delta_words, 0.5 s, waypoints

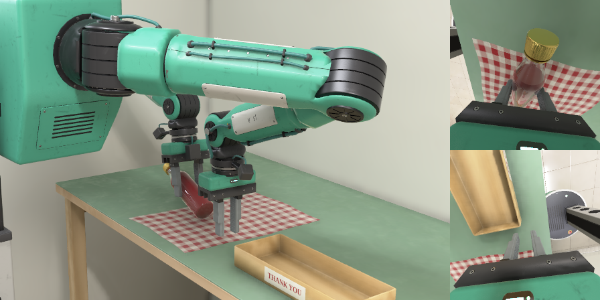R 8 530 1404, 1 100 -1, -84 0 -55, 26. L -85 547 1708, 9 98 -19, 81 4 59, 51. Base. Camera 611, 0 25 97, 100 -1 0

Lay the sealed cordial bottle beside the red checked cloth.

R right 0 L right 77 down 19 near 57 tipnear 16 cw 2 tipright 13 close 10 B500500500
